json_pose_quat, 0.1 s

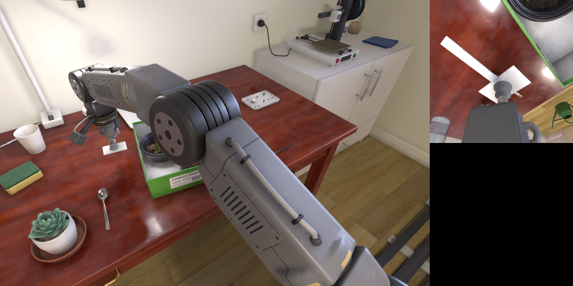R 688 133 120, 0 0 -100, -63 -78 0, 0. Base. Camera 105 187 582, 63 -42 -65, -55 -83 1
{"arm": {"position": [0.688, 0.133, 0.120], "rotation": [0.000, -0.943, 0.332, 0.001], "gripper": 0.000}, "base": [0.000, 0.000, 0.000]}

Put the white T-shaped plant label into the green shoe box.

{"arm": {"position": [0.683, 0.130, 0.121], "rotation": [0.000, -0.911, 0.411, 0.001]}}
